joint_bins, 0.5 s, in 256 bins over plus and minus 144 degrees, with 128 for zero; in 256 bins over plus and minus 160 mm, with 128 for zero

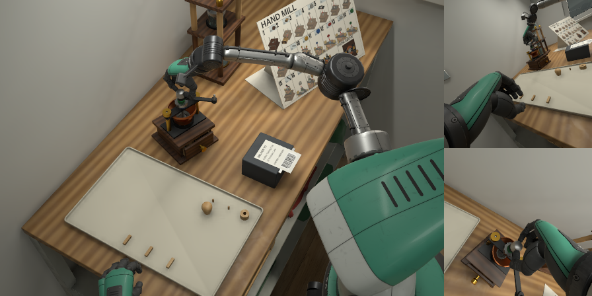R joints 143 64 -119 83 82 -71 41, 617 -433 1046, 1 0 -100, 92 -38 1, 11, tips 17 28 106, 18 64 107, 6 44 70, -10 40 63, -21 39 56. L joints 67 48 -43 94 115 -57 -35, 564 85 968, 1 -55 -83, -41 76 -51, 16, tips 15 -32 124, 21 -62 125, 4 -62 125, -13 -63 122, -28 -65 109. Torso joints 173. Base. Camera 256 473 2004, 16 -61 -78, -97 -25 -1

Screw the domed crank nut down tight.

124 111 123 114 128 105 172 0 128 129 128 128 127 128 128 128 125 128 128 126 128 129 126 128 128 128 128 128 128 128 42 128 128 128 128 128 128 128 128 128 128 128 128 128 128 128 128 128 128 128
